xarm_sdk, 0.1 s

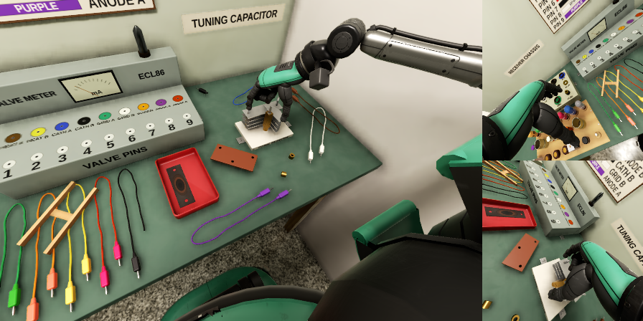R 447 -299 921, 1 -1 -100, 77 64 0, 53, tips 15 1 125, 15 94 126, 6 44 74, -10 40 66, -22 39 60. L 320 378 1071, 0 0 -100, -100 0 0, 96, tips 15 12 123, 21 -106 124, 4 -106 125, -13 -107 122, -28 -104 102. Base. Head -28 47. Camera 134 -37 1261, 49 -32 -81, -46 -89 7
right.set_servo_cartesian([446.8, -298.7, 921.0, 179.8, 0.8, 129.9])
right.set_gripper_position(469)
right.move_thumb(14.8, 1.1, 124.8)
right.move_index(14.7, 94.3, 125.6)
right.move_middle(5.8, 43.8, 74.3)
right.move_ring(-10.1, 40.3, 65.9)
right.move_little(-21.6, 39.2, 59.6)
left.set_servo_cartesian([320.0, 377.9, 1071.0, 180.0, 0.0, -89.9])
left.set_gripper_position(850)
left.move_thumb(15.1, 12.0, 123.1)
left.move_index(21.1, -105.7, 124.2)
left.move_middle(4.0, -106.2, 125.3)
left.move_ring(-12.5, -106.9, 121.5)
left.move_little(-28.1, -104.4, 102.2)
base.move(0.0, 0.0, 0.0)
head.move(-27.6, 47.0)

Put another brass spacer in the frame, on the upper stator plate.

right.set_servo_cartesian([434.3, -299.2, 915.7, 179.7, 4.5, 138.9])
right.set_gripper_position(352)
right.move_thumb(14.8, 11.1, 124.8)
right.move_index(14.7, 83.3, 125.6)
right.move_middle(5.8, 43.8, 74.2)
right.move_ring(-10.4, 40.4, 65.7)
right.move_little(-21.4, 39.3, 59.6)
left.set_servo_cartesian([319.9, 378.0, 1071.0, 180.0, 0.0, -89.9])
base.move(-0.1, 0.0, 0.0)
